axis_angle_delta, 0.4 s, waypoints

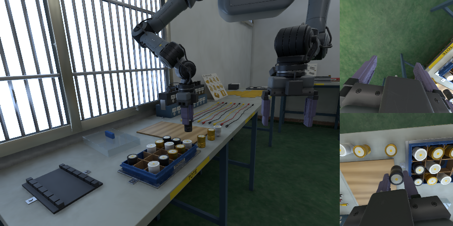R 280 -277 113, -1 1 -100, 97 -24 -1, 34. L 463 33 171, 0 0 -100, 0 -100 0, 94. Base. Camera 1025 -135 332, -93 -27 -24, -27 96 -6

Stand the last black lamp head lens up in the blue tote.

right position: 10.3 -4.6 -0.3; rotation: -0.02 -0.02 1.00 25.2; gripper: 0.0
left position: 0.0 0.0 0.0; rotation: -0.24 0.96 -0.12 0.1
base: 0.0 0.0 0.0
